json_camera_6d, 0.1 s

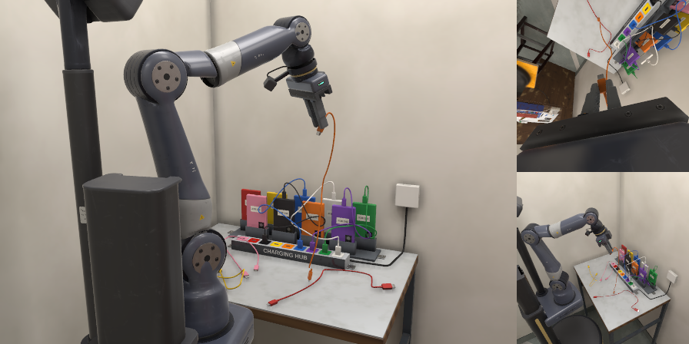R 149 -121 1143, 34 84 42, -48 -24 85, 15. Base. Camera 590, -1 -97 -22
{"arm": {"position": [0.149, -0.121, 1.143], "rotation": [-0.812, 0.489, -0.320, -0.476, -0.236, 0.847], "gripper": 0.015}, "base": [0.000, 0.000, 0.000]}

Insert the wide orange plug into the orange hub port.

{"arm": {"position": [0.160, -0.084, 1.175], "rotation": [-0.753, 0.573, -0.323, -0.524, -0.225, 0.822], "gripper": 0.008}, "base": [0.000, 0.000, 0.000]}
